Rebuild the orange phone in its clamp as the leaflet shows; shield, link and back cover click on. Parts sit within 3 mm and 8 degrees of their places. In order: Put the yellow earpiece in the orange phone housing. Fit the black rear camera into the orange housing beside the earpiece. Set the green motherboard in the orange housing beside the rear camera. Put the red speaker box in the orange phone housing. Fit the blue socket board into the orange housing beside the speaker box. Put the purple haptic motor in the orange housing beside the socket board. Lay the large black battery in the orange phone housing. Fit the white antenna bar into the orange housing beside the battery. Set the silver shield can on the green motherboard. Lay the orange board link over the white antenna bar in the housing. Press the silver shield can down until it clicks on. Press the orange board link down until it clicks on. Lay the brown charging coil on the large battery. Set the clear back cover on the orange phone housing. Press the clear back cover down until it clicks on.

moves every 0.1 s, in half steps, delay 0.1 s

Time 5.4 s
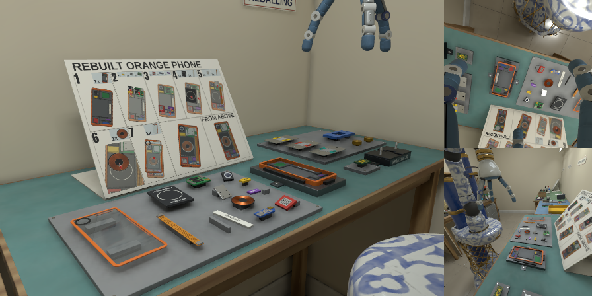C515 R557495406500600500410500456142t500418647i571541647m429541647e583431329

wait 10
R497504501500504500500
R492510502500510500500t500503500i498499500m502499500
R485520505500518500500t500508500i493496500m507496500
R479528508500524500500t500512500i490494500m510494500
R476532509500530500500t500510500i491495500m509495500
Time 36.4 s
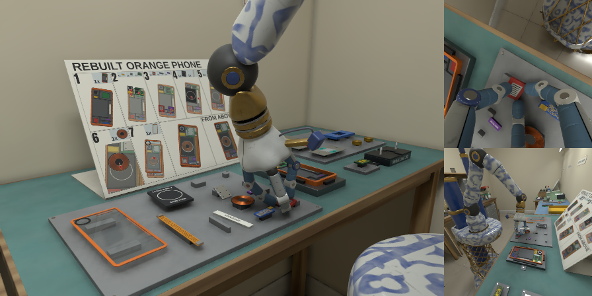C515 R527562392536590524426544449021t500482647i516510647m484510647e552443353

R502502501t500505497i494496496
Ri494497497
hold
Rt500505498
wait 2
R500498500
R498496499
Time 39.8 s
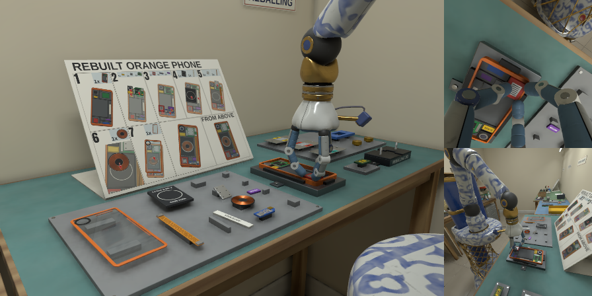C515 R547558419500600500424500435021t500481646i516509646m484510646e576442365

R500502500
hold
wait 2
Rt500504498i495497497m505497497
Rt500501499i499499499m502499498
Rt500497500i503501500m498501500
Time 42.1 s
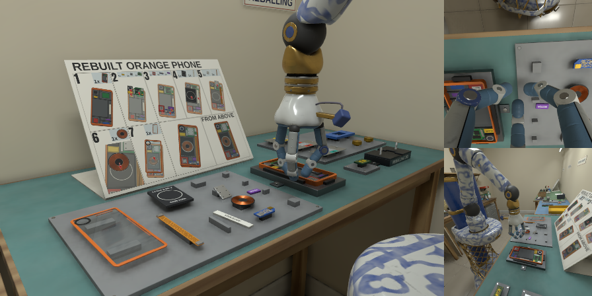C515 R534553404500600500400500496019t500482647i515509646m485509647e571438355

R450500440500578500500
R451500441500576500500
R454500445499572502500
R458502449499566502500
R469506463499548502500
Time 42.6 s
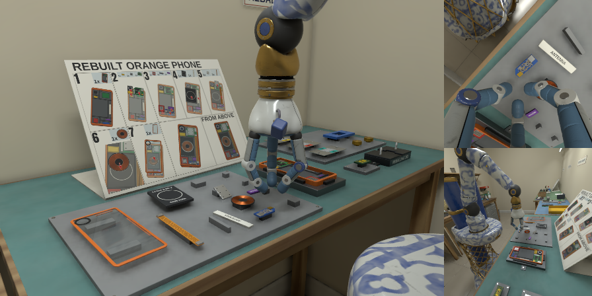C515 R521553388500600500422500562020t500482647i516509646m484509647e566436347

R481510477499530502500
R492510490497514501500
R497508498
R500504500500500500500
hold
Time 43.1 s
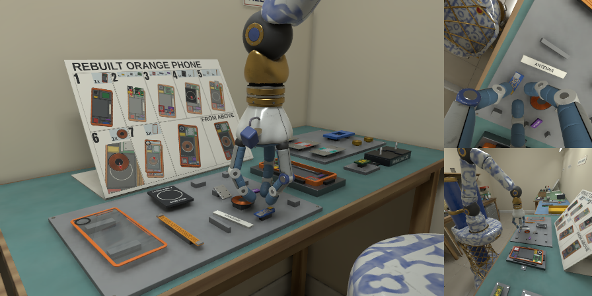C515 R518556383500600499436501576020t500482647i516509646m484509647e563437346

hold
hold
R500504500500502500500
R502510501
R502512501
R502512501
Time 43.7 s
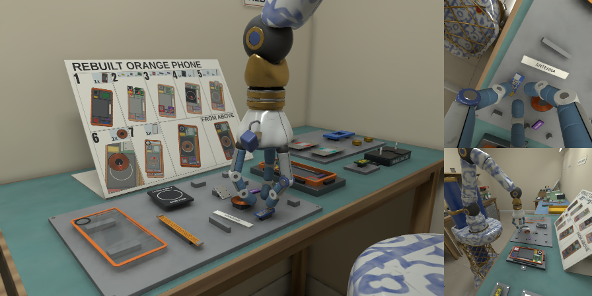C515 R518558383500600499436501577020t500482647i516509646m484509647e562438347

R500512500
R500508500
R500506500
hold
hold
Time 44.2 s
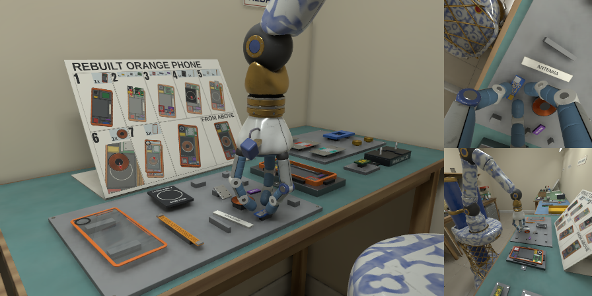C515 R518560383500600499436501577020t500482647i516509646m484509647e561438348

Rt500503500i498499500m503499500
Rt500505500i497498500m505498500
Rt500505500i496498500m505497500
Rt500505500i496498500m505497500
Ri496498500
Rt500502499i498498499m503498498
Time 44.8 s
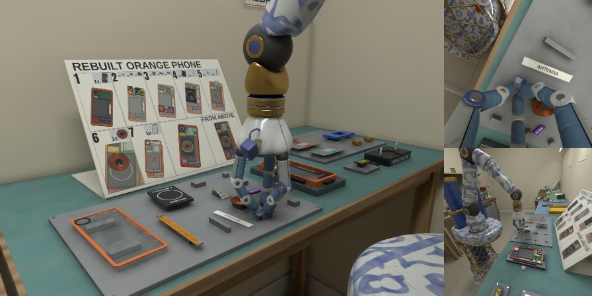C515 R518560383500600499436501577010t500488647i512507646m489507647e561438348

Rt500505497i495496497m507495496
Rm506495496
Ri496497497
hold
hold
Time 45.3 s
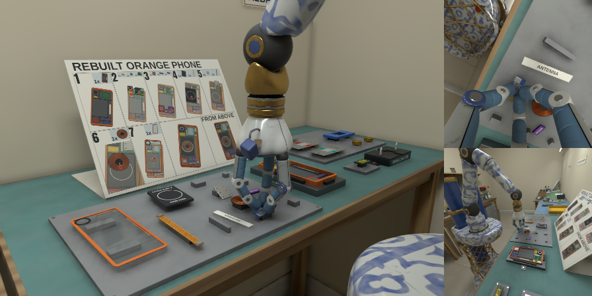C515 R518560383500600499436501577005t500487647i508506645m494506645e561438348

R500498500
R500494500
R500490500
R502484501
R509476508
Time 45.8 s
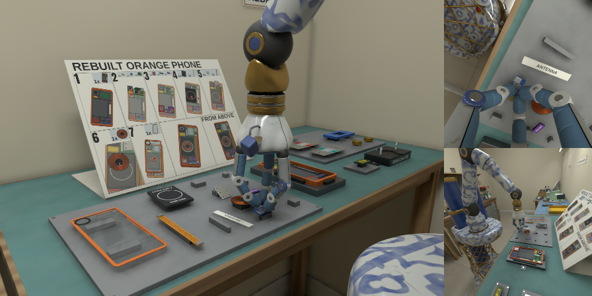C515 R518558383500600499436501577005t500487647i508506644m494506645e562438348

R517472519
R533480538
R547490554
R559496565
R563498570
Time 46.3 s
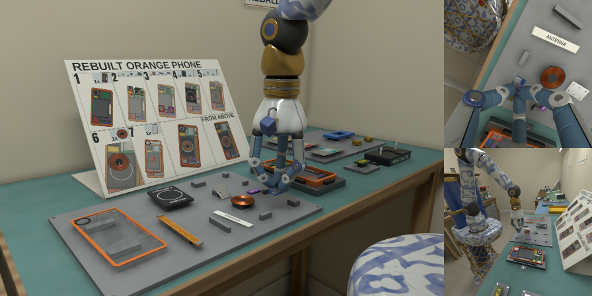C515 R526553393500600499436501577005t500487647i508506644m494506645e566437347

R565500571
R566500572
R566500572
R565500571
R561500566
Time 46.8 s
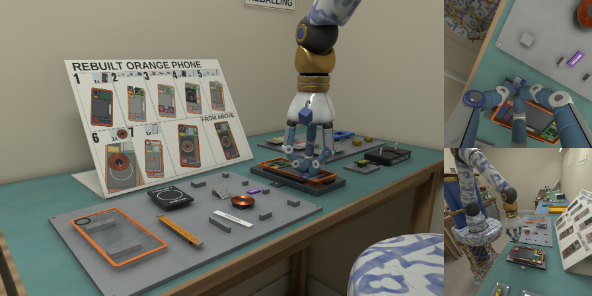C515 R544553413500600499436501577005t500487647i508506644m494506645e570439356

R553502560
R539508544
R524512526
R512512512
R502508504
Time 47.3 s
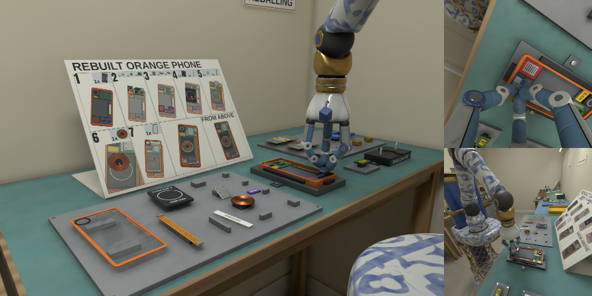C515 R555555426500600499436501577005t500487647i508506644m494506645e573442364

R500504500
hold
hold
R497504501
R495508501
R497508501
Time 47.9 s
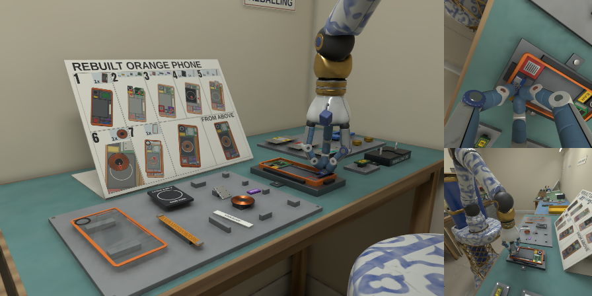C515 R555557426500600499436500577005t500487647i508506644m494506645e573443365

R500506500
R500504500
R502504501
R503504499
hold
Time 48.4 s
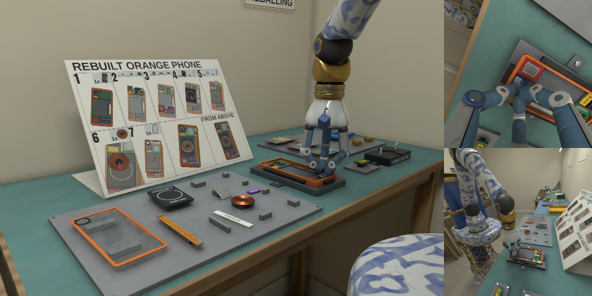C515 R555558426500600499436500577005t500487647i508506644m494506645e572444366

hold
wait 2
Rt500505497i499498499m501497498
Rt500500499i503500501m497500500
Rt500495500i507503502m491503501
R500500500t500494500i509504502m490504502
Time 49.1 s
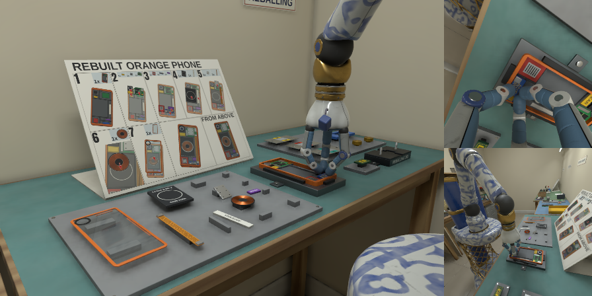C515 R555559426500600499436500577006t500487646i508506645m493506645e572444367

Rt500494500m492503501
Rt500494501
hold
Rt500496501
Rt500498501
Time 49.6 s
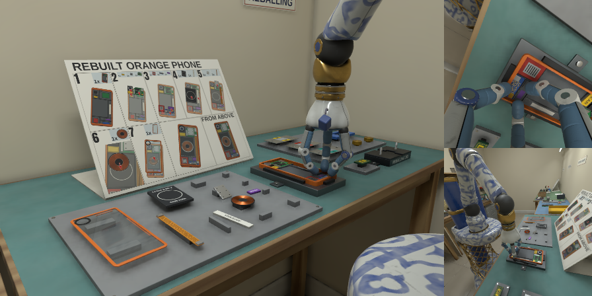C515 R555559426500600499436500577023t500481646i517510647m483509646e572444367

Rt500501500
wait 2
R500494500
R498486499t500503500i498498500m502499500
R492478498500502500500t500505500i496497500m504498500
R482474494500508500500t500505500
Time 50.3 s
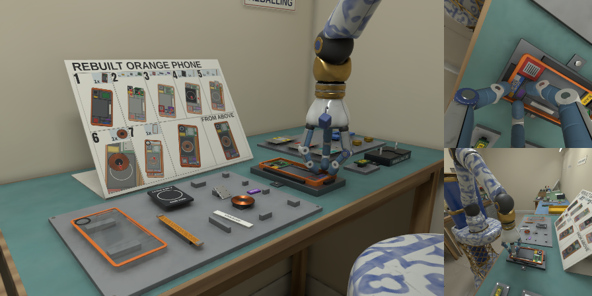C515 R555557426500600500436500577023t500481647i517510647m483509646e572443366

R466482487500516500500t500501500i499499500m501500500
R450492482500524500500t500509496i489494494m511494495
R439498478500528500500t500501500i498499500m501499500
R434498474500530500500t500506497i492496496m507496496
R434498474500530500500t500511494i486492491m514492491
